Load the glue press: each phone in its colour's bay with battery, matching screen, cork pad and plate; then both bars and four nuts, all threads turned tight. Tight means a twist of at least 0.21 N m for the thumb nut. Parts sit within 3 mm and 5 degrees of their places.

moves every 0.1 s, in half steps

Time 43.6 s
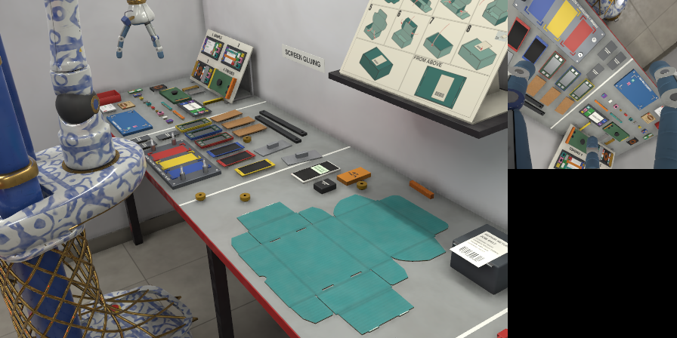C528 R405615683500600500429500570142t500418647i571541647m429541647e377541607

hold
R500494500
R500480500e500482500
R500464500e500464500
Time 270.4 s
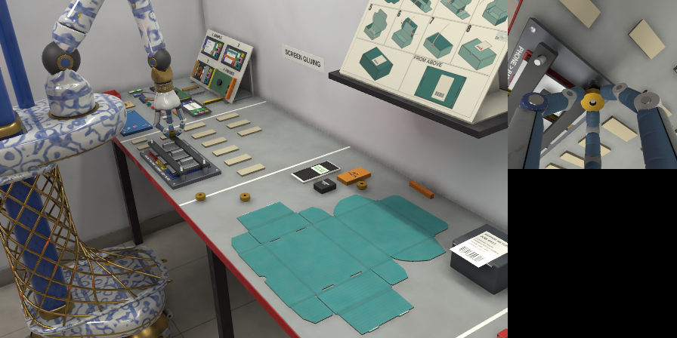C528 R417686681502600498582500557024t500481645i518509646m483511646e391546689

R501498497500616500500i488498495
R501498497500616500500
R501498497499616498500
R501498496499614498500
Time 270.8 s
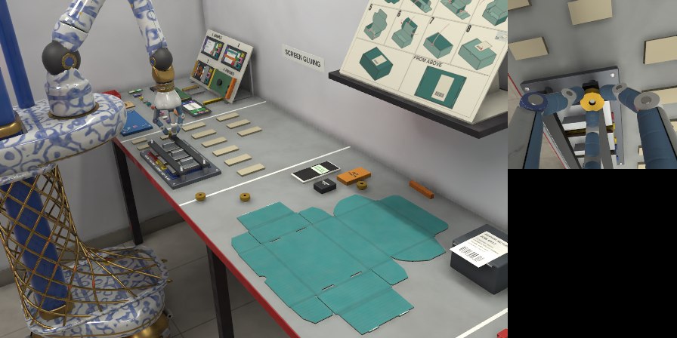C528 R417686681500600497596499472024t500480645i518509646m483510646e389549700

R499498496500616500500
R499498496500616500500e487522545
R499498496500616500500
R499498496500616500500
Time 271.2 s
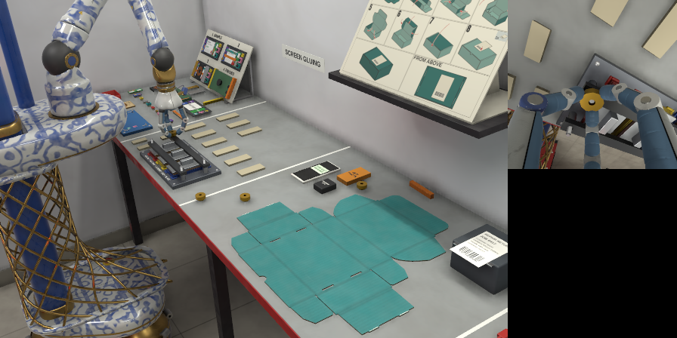C528 R417686681498600498540499408024t500480646i518509646m483510646e386553708

R499498496500616500500i489499496m508493495
R497498497500614500500e489520529
R497498497500616500500i492499497m508494496
R497498499500616500500t500503499i496500499m504498499
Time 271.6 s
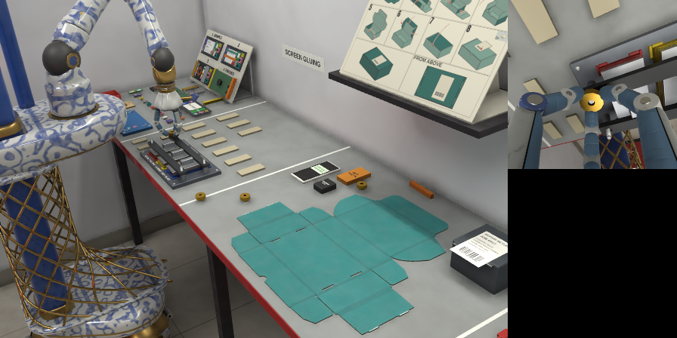C528 R418686681498600501454500411024t500480646i517509646m481509646e385558714

R497498499500614500500t500499500i501500500m501500500
R497498499498580501500i501500500m500501500
R497500499498532501500t500498500i502501500m499500500
Rt500498500m498500500
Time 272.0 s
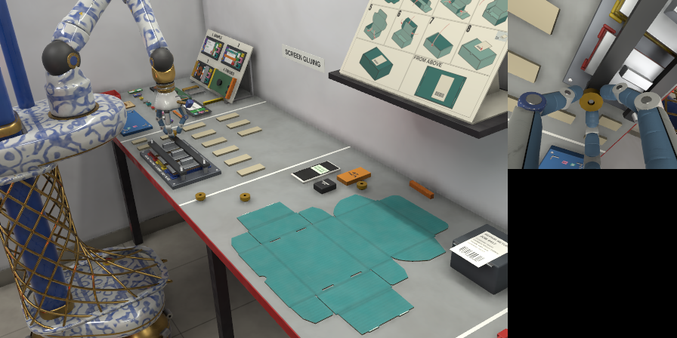C528 R417686681499600501413499451027t500478646i519509646m481511647e384559717

R500500500500500500500t500497500i502502500m497501500
hold
R500498500500498500500i502502500m498502500
R500498500500466500500t500499500i502502500e500498500
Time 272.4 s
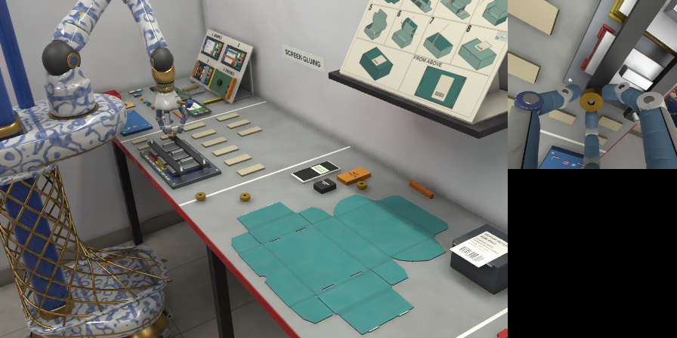C528 R417686681499600501413499451032t500475646i521511646m478512647e384559717

R500500500500420500500
R500500500500396500500t500499501i502502501m499501500
R500500500500392500500
R500500500498390501500e502486482
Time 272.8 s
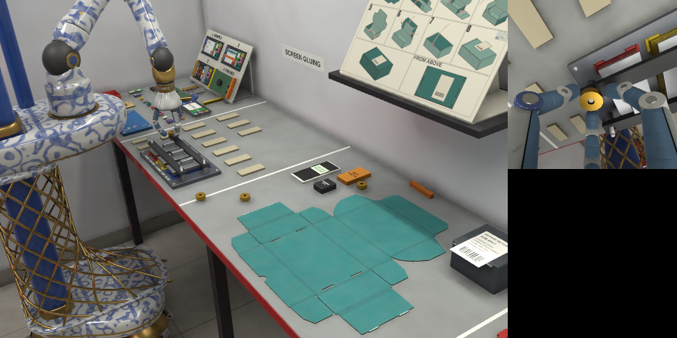C528 R417686681498600500465499406036t500474647i523513647m477513647e385556713

R500498500498388501500
R500498500500388500500
R499500498500388500500e509482471
R500500500500390500500
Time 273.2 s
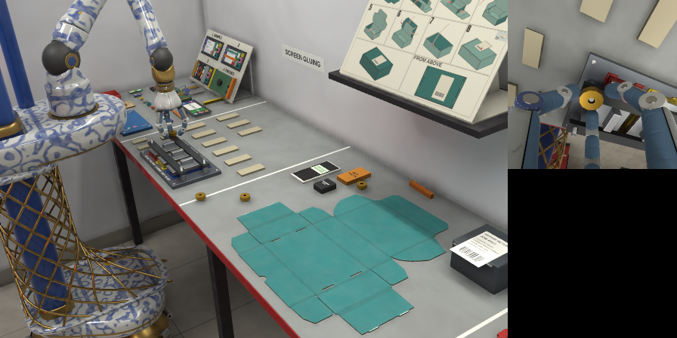C528 R417686680500600498547498412036t500474647i523513647m477513647e386553708

R501500502498388501500
R499500498498390501500
R497500499501390502500
R500498500501390502500
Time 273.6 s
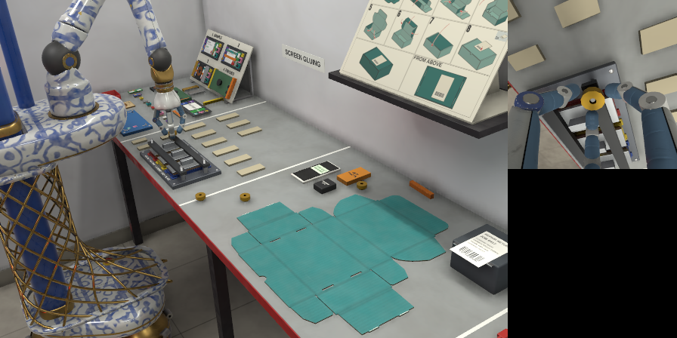C528 R417686681501600498598498478037t500474647i523513647m477513647e389548699

R500498500498390501500e509488461
R500500500498390501500
R500500500500390500500
R500500500500390500500
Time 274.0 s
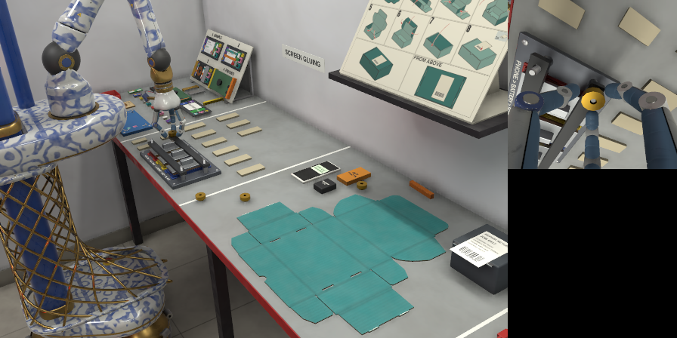C528 R417686681503600499581499558037t500474647i523513647m477513647e391546689

R499500498500390500500
R500500500498390501500
R500498500498390501500e506498476
R500498500501390502500
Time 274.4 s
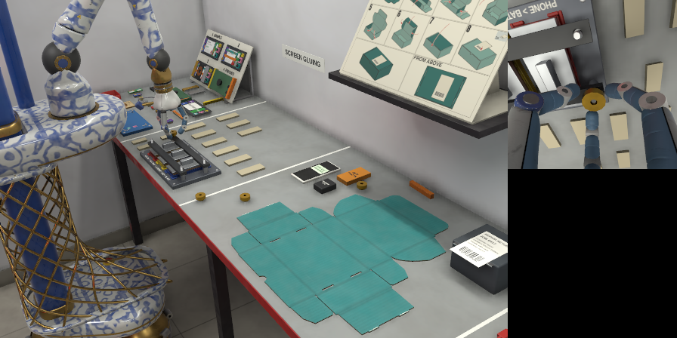C528 R417686681503600500510499600037t500474647i523513647m477513647e393545681

R499500498500390500500
R501500497500390500500
R501500502498390501500t500502500i499499500m502499500
R500500500498390501500t500506500i495497500m505497500
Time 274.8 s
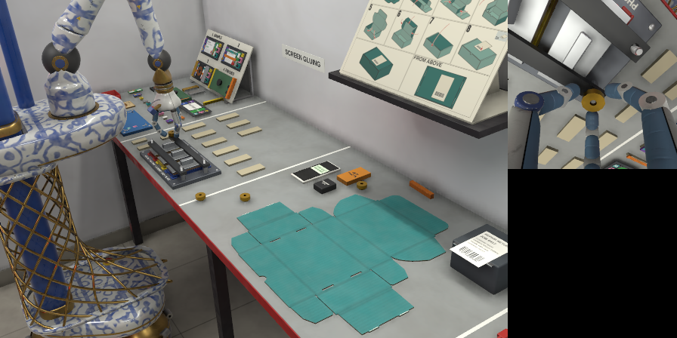C528 R417686681501600502432499573036t500474647i523513647m477513647e395544675

R500500500500390500500
R500500500500422500500t500506500i495497500m505497500e503500490
R499500498500470500500t500505500i495497500m501500500
Rt500504498i495497497m506497497
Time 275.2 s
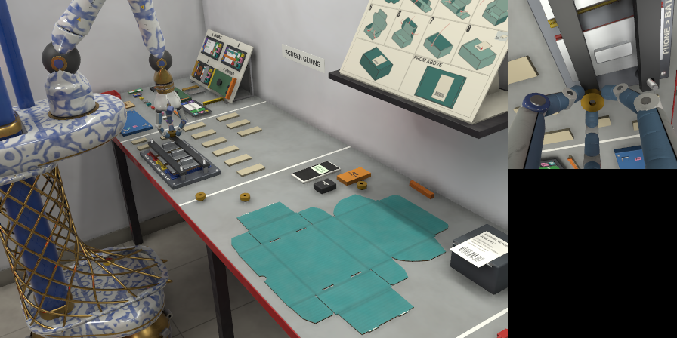C528 R417686681500600502404499526026t500480647i519511647m480511647e396545672

R500500500500500500500t500508496i489494494m512494494
Rt500510494i487492492m516492492
R500498500500502500500t500510495i487492493
R500498500500536500500t500512494i484491491m517490491
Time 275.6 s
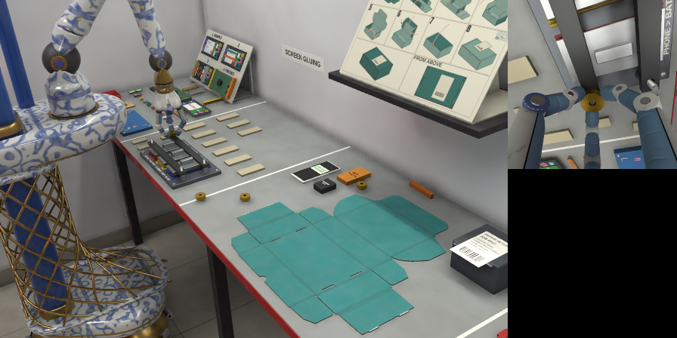C528 R417686681500600502403499526023t500482646i517510646m482510646e396545672

R500498500500582500500t500513494i482490490m519489490
R498498501500608500500t500514493i481490489m520488489
R500498500500614500500t500515492i479490488m520487488
R500498500500614500500
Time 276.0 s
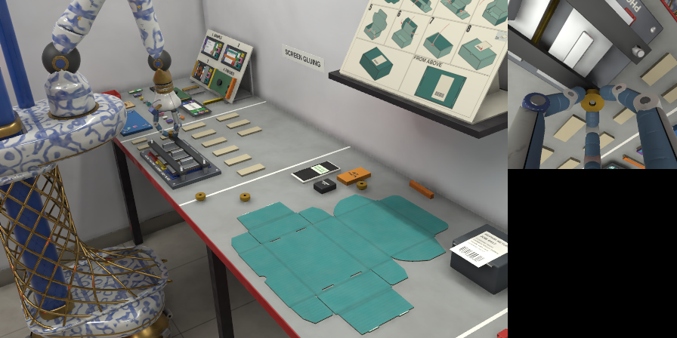C528 R417686681501600502446499584023t500482646i517509646m482510646e395545676

R500498500500614500500
R502498499500614500500
R502498499499614498500e486502539
R502498499499614498500i478490487m520486487
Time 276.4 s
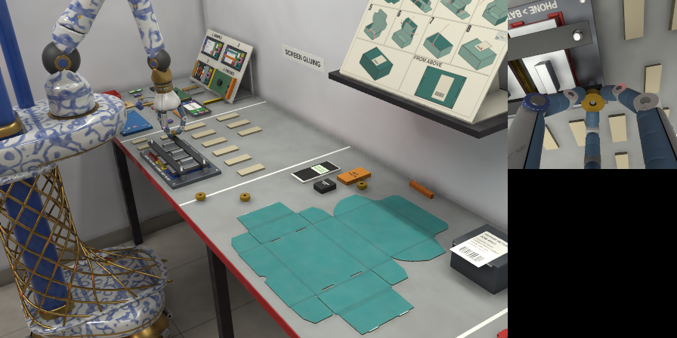C528 R417686681502600500530500596022t500482645i517509646m482511646e393545683

R502498499500614500500
R502498499500614500500e485508548
R501498497500616500500
R501498497499616498500e485512552
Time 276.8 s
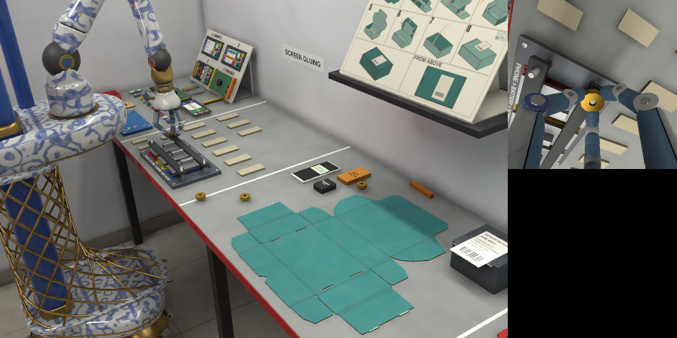C528 R417686681501600498592500538022t500482645i517509646m482510646e391547693

R502498495499614498500
R501498496500614500500t500517492i476491486m520484487
R499498498500614500500t500518491i474492486m517482488
R500498500500616500500i472494485m515481488e483520547
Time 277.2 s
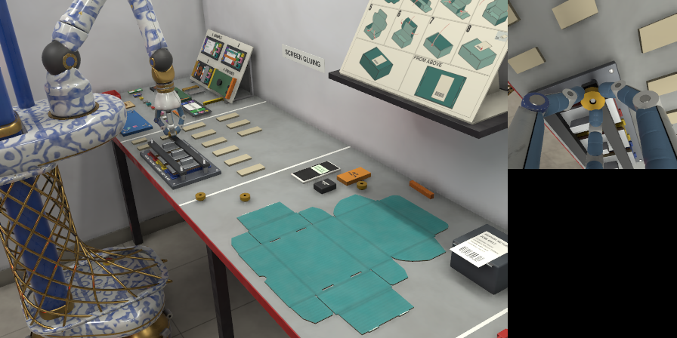C528 R417686681499600498589500454023t500481646i520505646m487513645e388550703

R502498499500614500500i472496486m513479489
R502498499499582498500t500517491i471498486m512479489
R501498497499534498500i472501487
R499498496500508500500t501517492i474505489m512478488
